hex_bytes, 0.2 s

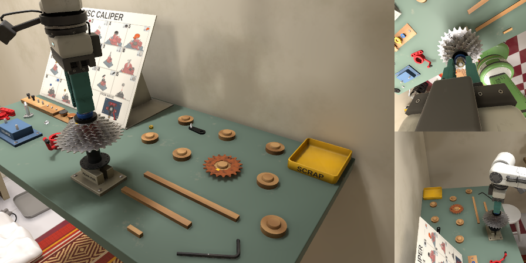R -210 225 526, 0 100 0, 53 0 -85, 25. Base. Camera 395, -1 48 88, 100 2 0

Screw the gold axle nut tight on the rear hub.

7FE8088038067FD28FBBA800800800
